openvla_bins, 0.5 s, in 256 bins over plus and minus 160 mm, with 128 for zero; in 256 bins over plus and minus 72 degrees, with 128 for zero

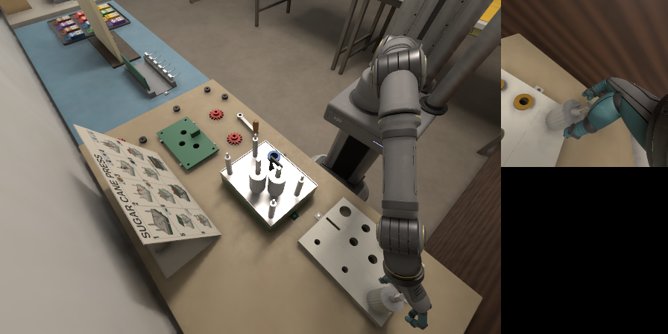R 329 293 516, 1 55 84, 49 73 -48, 68, tips 12 -1 105, 17 79 107, 3 80 105. Base. Camera 718, -1 -55 -83

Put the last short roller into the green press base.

128 138 142 128 128 128 189 128 132 128 129 131 128 128 122 128 128 128 128
